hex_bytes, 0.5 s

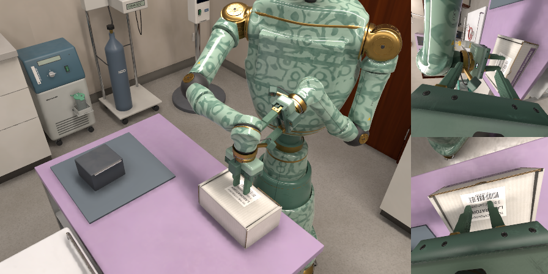R 101 811 781, -2 100 -1, 62 0 -79, 34. L 164 679 859, -72 38 -58, 30 93 23, 70. Base. Camera 911, 0 62 78, 100 1 0

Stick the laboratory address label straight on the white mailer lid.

8018F3881800800800B0D8008008008008008005DB800800800
